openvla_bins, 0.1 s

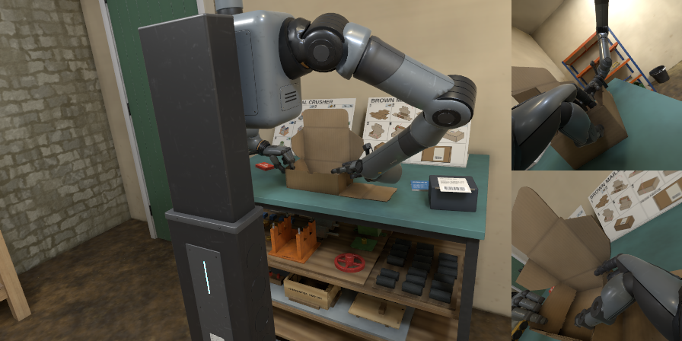R 314 -1 1248, -75 18 63, 60 -21 77, 55, tips 25 -2 124, 28 97 126, 6 43 75, -13 40 66. L 134 3 1335, 53 85 -4, -64 43 64, 4, tips 15 -34 122, 25 -64 125, 6 -46 63, -14 -43 56. Base. Camera 482, -10 -95 -30

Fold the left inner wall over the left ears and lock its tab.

128 128 128 128 128 128 145 128 128 128 128 128 128 128 128 128 128 128 128 129 129 128 131 127 131 0 129 127 128 128 128 128 128 128 128 128 128 128 128 128 128
